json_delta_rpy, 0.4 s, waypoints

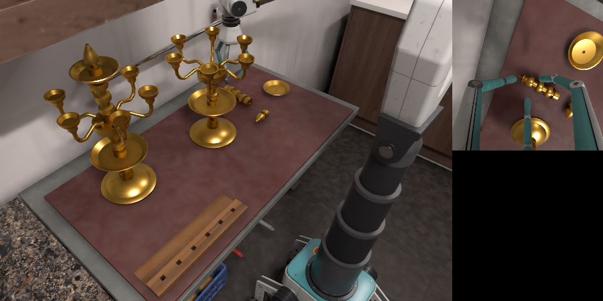R 642 -92 93, -1 0 -100, -100 5 1, 58, tips 0 -35 200, 31 18 200, -31 17 199. Base. Camera -116 705 791, 50 -51 -70, -71 -70 1

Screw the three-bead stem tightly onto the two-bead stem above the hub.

{"arm": {"position": {"x": 10.9, "y": 5.6, "z": -22.4}, "rotation": {"roll": 0.1, "pitch": -0.6, "yaw": 0.7}, "thumb": {"thumb_x": 0.0, "thumb_y": 0.1, "thumb_z": 0.0}, "index": {"index_x": 0.0, "index_y": -0.1, "index_z": 0.1}, "middle": {"middle_x": -0.2, "middle_y": 0.1, "middle_z": 0.0}}, "base": {"forward": 0.1, "left": 0.0, "turn_left": 0.0}}
